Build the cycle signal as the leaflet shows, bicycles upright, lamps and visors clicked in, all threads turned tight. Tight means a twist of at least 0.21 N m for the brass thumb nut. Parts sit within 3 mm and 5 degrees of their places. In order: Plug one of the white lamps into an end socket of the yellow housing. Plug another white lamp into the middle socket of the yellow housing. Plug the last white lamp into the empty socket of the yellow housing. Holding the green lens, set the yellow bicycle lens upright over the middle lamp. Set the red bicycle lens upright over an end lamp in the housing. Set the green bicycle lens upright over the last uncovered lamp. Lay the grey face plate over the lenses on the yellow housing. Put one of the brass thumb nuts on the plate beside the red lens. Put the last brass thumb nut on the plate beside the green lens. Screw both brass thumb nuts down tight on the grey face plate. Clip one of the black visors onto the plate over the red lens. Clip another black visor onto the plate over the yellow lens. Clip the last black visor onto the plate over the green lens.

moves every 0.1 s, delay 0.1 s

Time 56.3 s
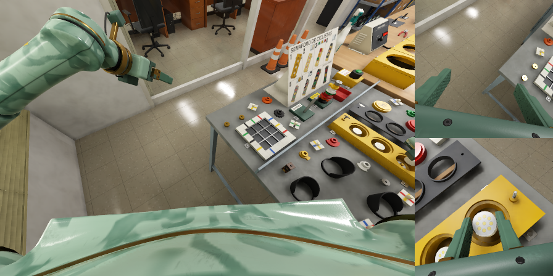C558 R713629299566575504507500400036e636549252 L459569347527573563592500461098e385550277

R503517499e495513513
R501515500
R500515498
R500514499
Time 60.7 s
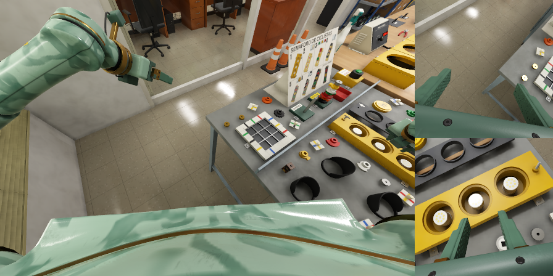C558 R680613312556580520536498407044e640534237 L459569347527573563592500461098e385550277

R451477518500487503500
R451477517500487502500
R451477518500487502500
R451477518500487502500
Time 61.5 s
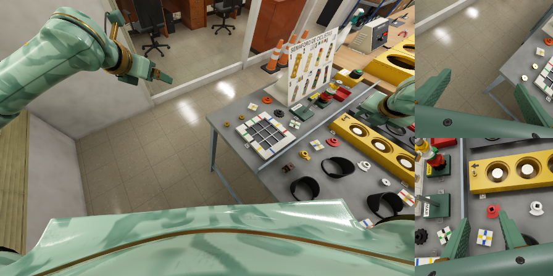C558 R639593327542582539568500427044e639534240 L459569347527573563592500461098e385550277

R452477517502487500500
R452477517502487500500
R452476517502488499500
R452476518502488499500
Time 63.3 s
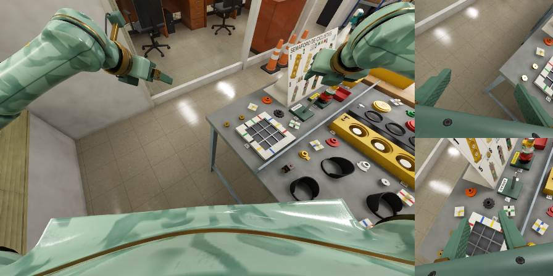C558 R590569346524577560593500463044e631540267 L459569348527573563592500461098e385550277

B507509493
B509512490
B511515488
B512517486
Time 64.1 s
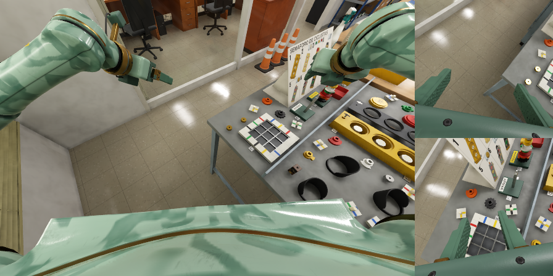C558 R590569346524577560593500463044e630540267 L459569348527573563592500461098e384550279

B522528477
B523530476
B525532474
B526533473
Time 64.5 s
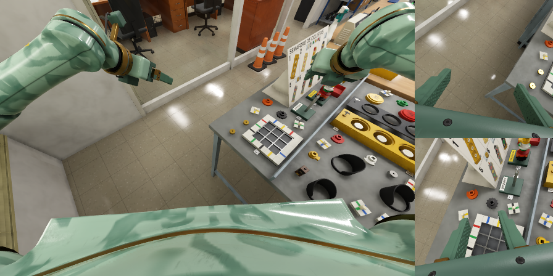C558 R590569346524577560593500463044e630540267 L459569348527573563592500461098e384550279

B527535471
B528536470
B530538469
B530539468
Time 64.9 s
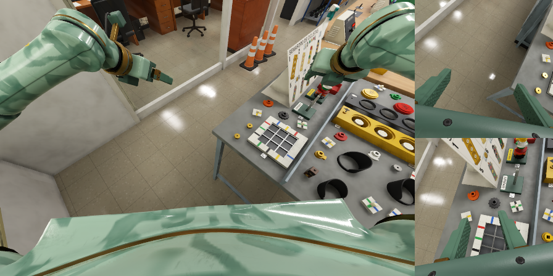C558 R590569346524577560593500463044e630540267 L459569348527573563592500461098e384550280

B531540467
B532540467
B532540467
B532541466
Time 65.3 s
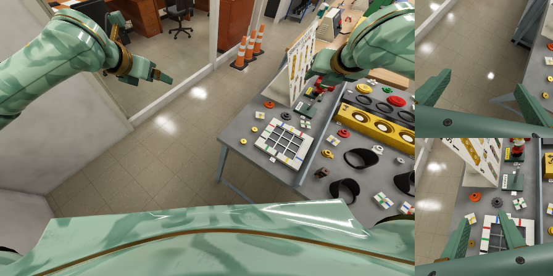C558 R590569346524577560593500463044e630540267 L459569348527573563592500461098e384550280

B533542465
B533542465
B533542466
B533541466
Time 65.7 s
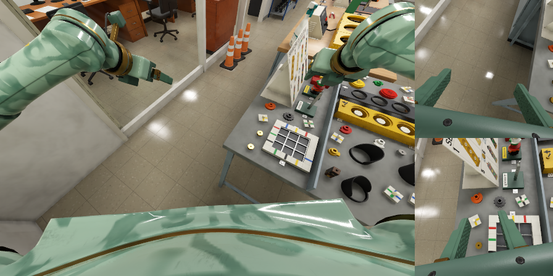C558 R590569346524577560593500463044e630540267 L459569348527573563592500461098e384550280

B533541466
B532540466
B531540467
B530539468
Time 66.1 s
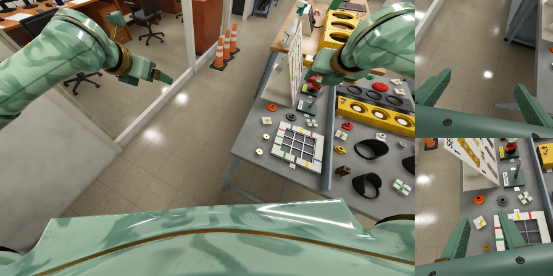C558 R590569346524577560593500463044e630540267 L459569348527573563592500461098e384550279

B530538469
B529537469
B528536471
B527534472
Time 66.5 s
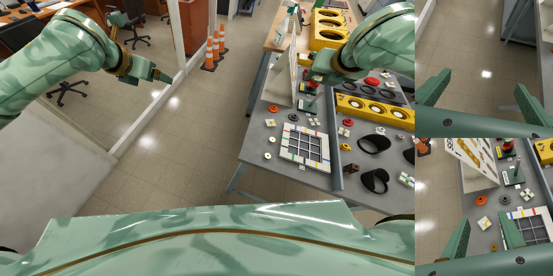C558 R590569346524577560593500463044e630540267 L459569348527573563592500461098e384550279

B525532473
B523531475
B522529476
B521527478
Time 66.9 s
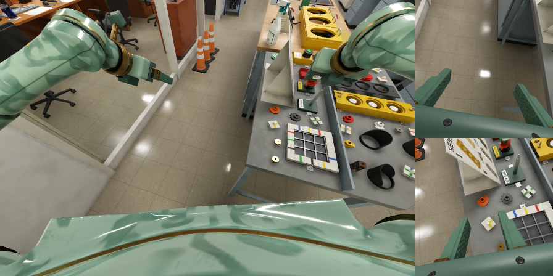C558 R590569346524577560593500463044e630540267 L459569348527573563592500461098e384550279

B519525480
B517523482
B516520483
B514518485
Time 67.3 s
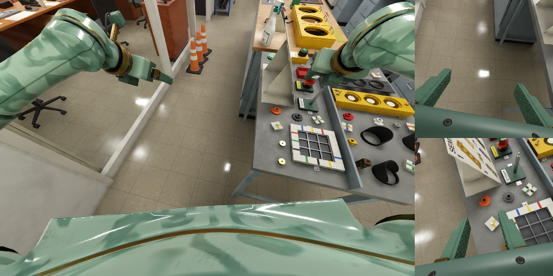C558 R590569346524577559593500463044e631540267 L459569348527573563592500461098e385550278

B512515487
B510513490
B508510492
B505508494
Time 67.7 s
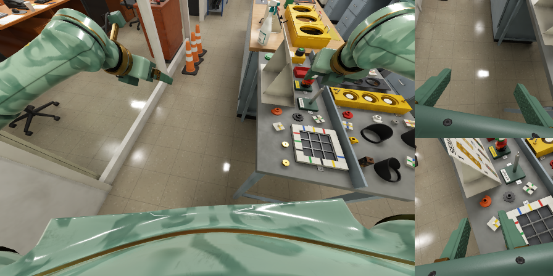C558 R590569346524577559593500463044e631540267 L459569348527573563592500461098e385550277

B503505496
hold
B502501498
B504502497
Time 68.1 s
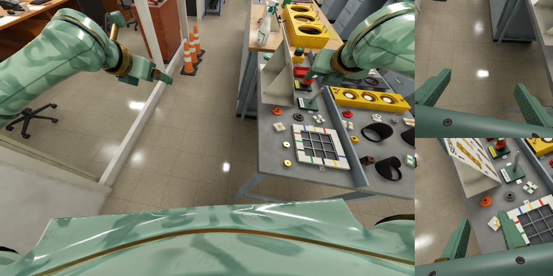C558 R590569346524577560593500463044e632540267 L459569348527573563592500461098e385550277

B506504495
B509506494
B512509491
B514510489
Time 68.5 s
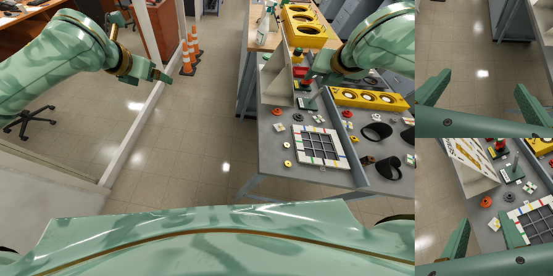C558 R590569346524577560593500463044e631540268 L459569348527573563592500461098e385550278

B516512487
B519513486
B522515484
B524516482
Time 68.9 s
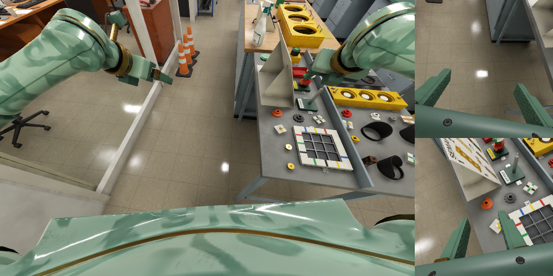C558 R590569346524577560593500463044e631540268 L459569348527573563592500461098e384550279

B525517481
B526518480
B528519479
B529520478
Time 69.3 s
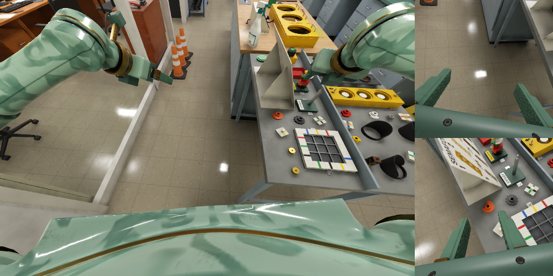C558 R590569346524577560593500463044e631540268 L459569348527573563592500461098e384550279

B530520477
B531521477
B531521476
B531521476
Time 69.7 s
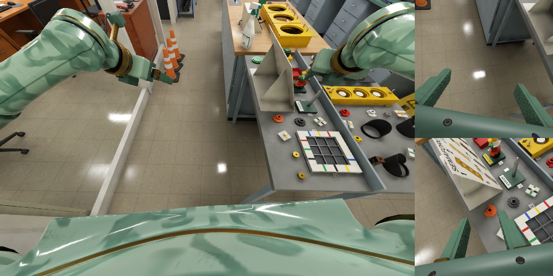C558 R590569346524577560593500463044e631540267 L459569348527573563592500461098e384550279

B531521477
B530521478
B529520478
B528519478
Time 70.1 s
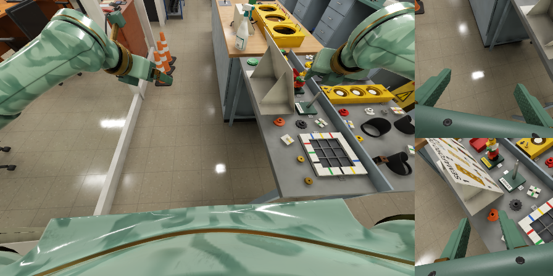C558 R590569346524577559593500463044e631540267 L459569348527573563592500461098e384550279

B527518479
B526517481
B524516482
B522515483
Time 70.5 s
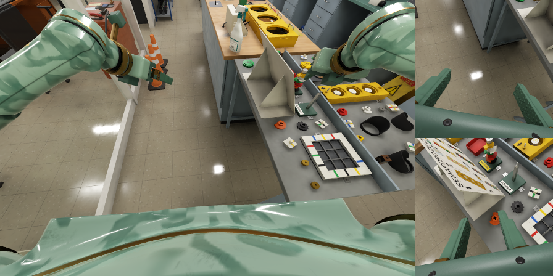C558 R590569346524577560593500463044e631540267 L459569348527573563592500461098e385550279

B520514485
B517513487
B515511489
B512508490
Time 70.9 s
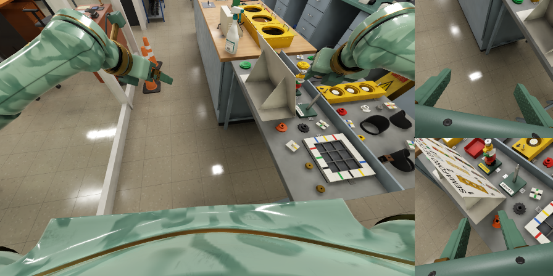C558 R590569346524577559593500463044e631540267 L459569348527573563592500461098e385550278

B510506492
B507505495
B504503497
hold
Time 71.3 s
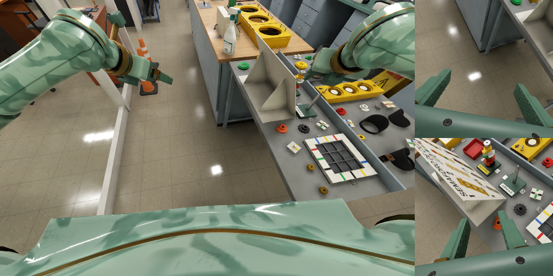C558 R590569346524577559593500463044e631540267 L459569348527573563592500461098e385550277

B501501499
B503501499
B504502497
B506503496
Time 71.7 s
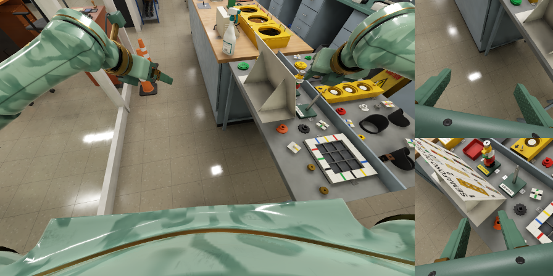C558 R590569346524577560593500463044e631540267 L459569348527573563592500461098e385550277

B507504495
B509504494
B510505493
B512506491
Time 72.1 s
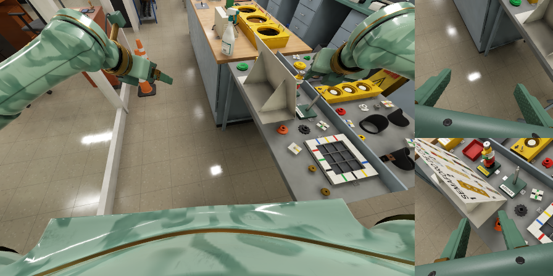C558 R590569346524577560593500463044e631540268 L459569348527573563592500461098e385550278

B513506490
B515507490
B516508489
B518509488
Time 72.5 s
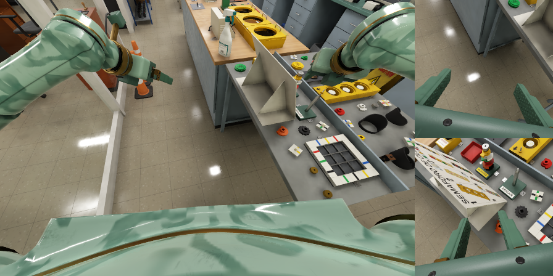C558 R590569346524577560593500463044e631540268 L459569348527573563592500461098e385550278

B519509486
B520509486
B521510485
B523511484
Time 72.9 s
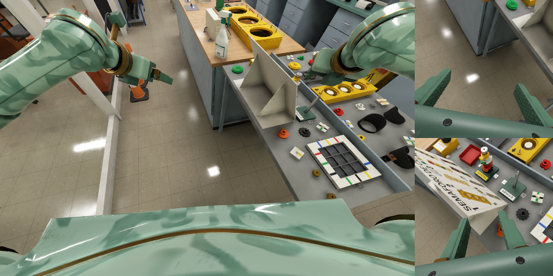C558 R590569346524577560593500463044e631540267 L459569348527573563592500461098e385550279

B524511483
B525512483
B526512482
B527513481
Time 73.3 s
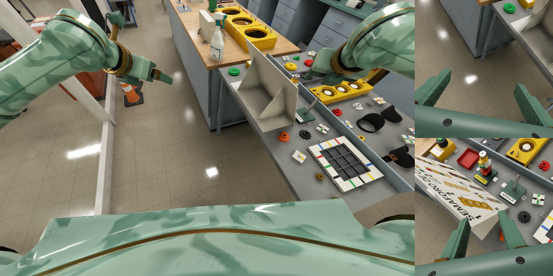C558 R590569346524577560593500463044e631540268 L459569348527573563592500461098e385550279

B527513480
B528513480
B529514480
B530514479
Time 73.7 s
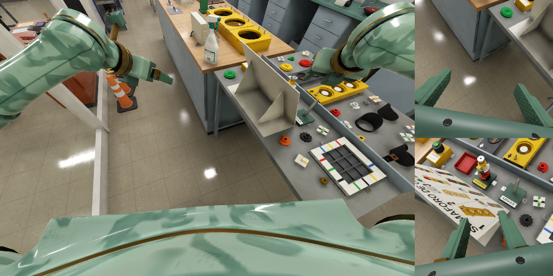C558 R590569346524577560593500463044e631540268 L459569348527573563592500461098e385550279

B530514478
B531514478
B531515479
B532515478
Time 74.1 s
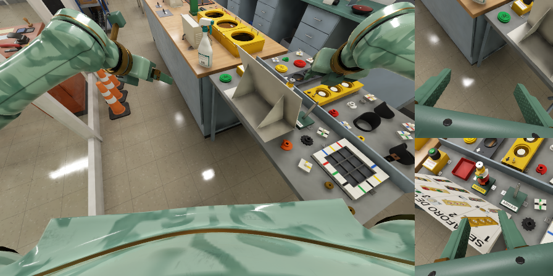C558 R590569346524577560593500463044e631540268 L459569348527573563592500461098e384550279

B532515478
B532515477
B532515477
B532515477
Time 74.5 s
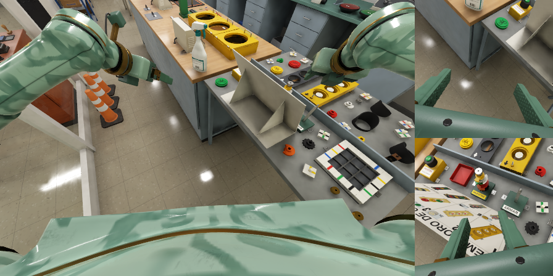C558 R590569346524577559593500463044e631540268 L459569348527573563592500461098e385550279

B532515478
B532515478
B532515478
B532515477
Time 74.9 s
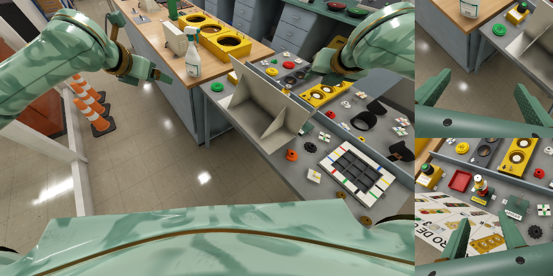C558 R590569346524577560593500463044e631540268 L459569348527573563592500461098e385550279

B531515478
B531515478
B530514479
B530514479
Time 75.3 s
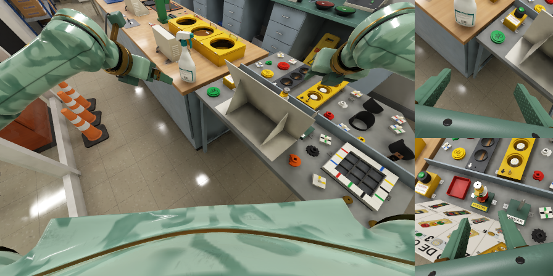C558 R590569346524577560593500463044e631540268 L459569348527573563592500461098e385550279

B529514480
B528513480
B527513481
B527513482
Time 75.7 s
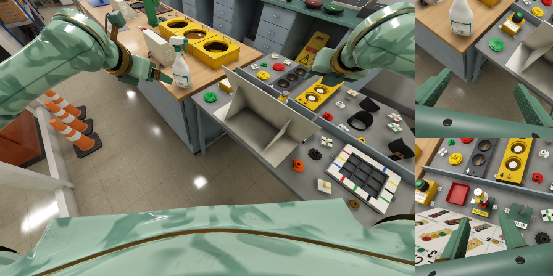C558 R590569346524577560593500463044e631540267 L459569348527573563592500461098e385550279

B526512482
B524511483
B523511483
B522511484
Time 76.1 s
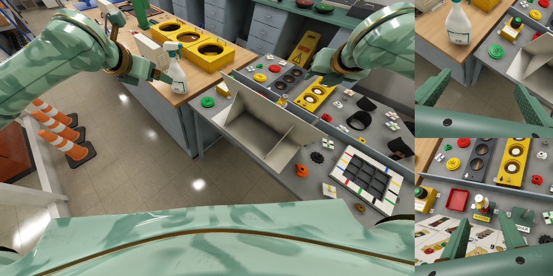C558 R590569346524577559593500463044e631540267 L459569348527573563592500461098e385550278

B521510485
B520509487
B519509487
B517508488
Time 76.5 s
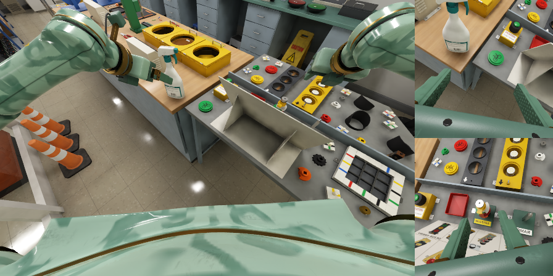C558 R590569346524577560593500463044e631540267 L459569348527573563592500461098e385550278

B515508489
B514507490
B513506491
B512505492
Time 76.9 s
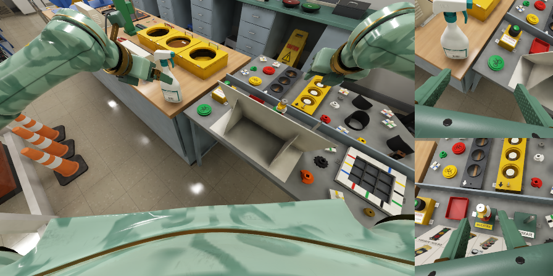C558 R590569346524577560593500463044e631540267 L459569348527573563592500461098e385550278

B510505493
B508504494
B507503495
B505503496
